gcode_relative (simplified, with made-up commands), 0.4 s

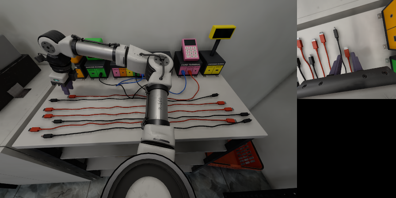R 638 381 54, -1 29 -96, 100 3 0, 29. Base. Head 0 49. Camera 248 0 428, 66 0 -75, 0 -100 0

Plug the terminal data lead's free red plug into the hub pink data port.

G91 G1 X0.7 Y1.0 Z-28.8
